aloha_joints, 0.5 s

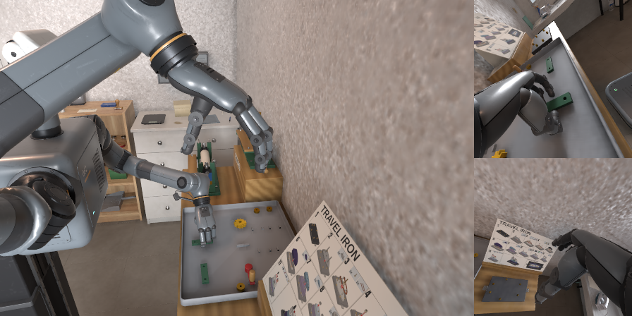R joints 39 121 10 120 110 -97 62, 412 -331 589, 0 0 -100, 91 -42 0, 96, tips 17 -13 122, 29 106 123, 6 107 125, -18 107 121. L joints 4 47 -32 120 67 -63 -44, 413 126 11, 0 -3 -100, -14 99 -3, 17, tips 17 -23 108, 26 -70 109, 6 -44 75, -13 -40 67. Torso joints 757. Base. Camera 339 -730 775, 20 88 -44, 97 -22 1
[0.075, 0.824, -0.564, 2.091, 1.168, -1.098, -0.760, 0.18, 0.017, -0.023, 0.108, 0.026, -0.070, 0.109, 0.006, -0.044, 0.075, -0.013, -0.040, 0.067, 0.684, 2.119, 0.173, 2.096, 1.926, -1.687, 1.079, 1.00, 0.017, -0.013, 0.122, 0.029, 0.106, 0.123, 0.006, 0.107, 0.125, -0.018, 0.107, 0.121, 0.757, 0.000, 0.000, 0.000]

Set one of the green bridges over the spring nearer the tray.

[0.078, 0.816, -0.574, 2.073, 1.164, -1.089, -0.769, 0.18, 0.017, -0.024, 0.107, 0.026, -0.070, 0.109, 0.006, -0.043, 0.075, -0.013, -0.040, 0.067, 0.674, 2.124, 0.178, 2.093, 1.928, -1.682, 1.077, 1.00, 0.017, -0.013, 0.122, 0.029, 0.106, 0.124, 0.006, 0.107, 0.125, -0.018, 0.107, 0.121, 0.756, 0.000, 0.000, 0.000]
